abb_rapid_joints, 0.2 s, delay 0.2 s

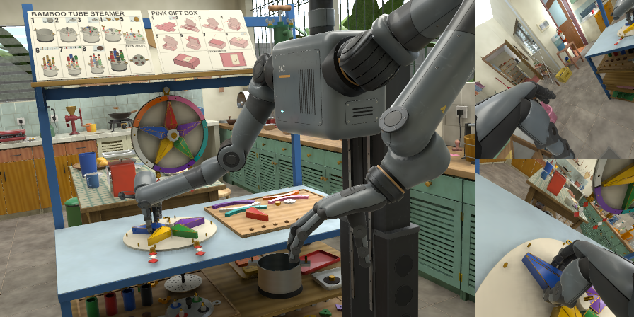R joints 16 20 29 48 -29 -69 93, 404 -653 855, 0 0 -100, -38 -92 0, 40, tips 17 17 123, 26 72 125, 6 75 125, -13 42 57. L joints 48 134 -97 134 -159 -17 -123, 300 368 1083, 18 -10 -98, -86 47 -20, 96, tips 17 13 122, 29 -106 123, 6 -107 125, -18 -107 121. Torso joints 852. Base. Camera 698 952 1381, -38 -91 -18, -92 40 -7
T_ROB_R: MoveAbsJ [15.9,20.0,29.3,48.0,-29.0,-69.4,93.5], vmax, fine, tool0;
T_ROB_R: g_MoveTo 40.2;
T_ROB_R: Set_thumb [16.5,16.9,123.4];
T_ROB_R: Set_index [25.8,72.1,124.8];
T_ROB_R: Set_middle [5.6,75.2,124.5];
T_ROB_R: Set_ring [-13.5,42.2,57.0];
T_ROB_L: MoveAbsJ [48.4,134.5,-97.2,134.2,-159.3,-17.5,-123.3], vmax, fine, tool0;
T_ROB_L: g_MoveTo 96.0;
T_ROB_L: Set_thumb [16.9,12.6,122.0];
T_ROB_L: Set_index [29.1,-106.0,123.5];
T_ROB_L: Set_middle [5.6,-106.9,124.6];
T_ROB_L: Set_ring [-18.0,-107.0,121.0];
Set_torso [851.9];
Set_base [0.0,0.0,0.0];

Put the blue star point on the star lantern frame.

T_ROB_R: MoveAbsJ [16.0,20.0,29.3,47.8,-29.0,-69.3,93.6], vmax, fine, tool0;
T_ROB_R: g_MoveTo 44.4;
T_ROB_R: Set_thumb [16.3,14.5,123.7];
T_ROB_R: Set_index [25.9,74.9,124.9];
T_ROB_R: Set_middle [5.6,77.7,124.9];
T_ROB_R: Set_ring [-13.3,41.9,57.2];
